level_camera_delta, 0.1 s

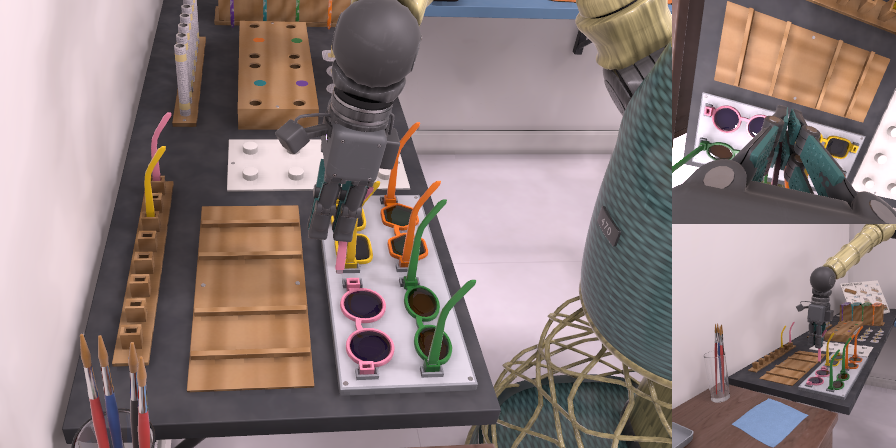R 26 526 653, -14 99 0, -9 -1 100, 4. Camera 640, 4 63 78, 100 -6 0

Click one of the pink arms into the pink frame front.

R508503501499500500496
